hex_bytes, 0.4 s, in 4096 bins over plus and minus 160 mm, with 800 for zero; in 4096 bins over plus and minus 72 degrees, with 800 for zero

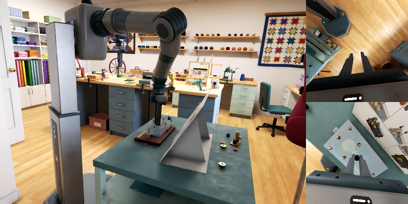R 40 371 1025, 0 100 0, 28 0 -96, 17. L -288 103 1714, 0 100 0, -46 0 89, 31. Base. Camera 442, 1 24 97, 100 -4 0

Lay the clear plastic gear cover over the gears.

805805810800800800FFF800800800800800800C2D800800800
